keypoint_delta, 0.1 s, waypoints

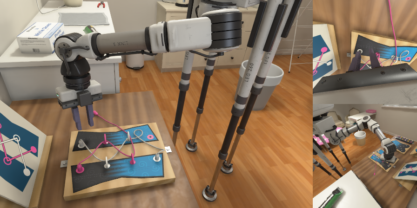R -187 428 485, 5 99 -16, 80 5 60, 26. Base. Camera 505, 4 58 82, 100 -6 0

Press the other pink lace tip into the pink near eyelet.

R528509534446498573442497577 B500500501
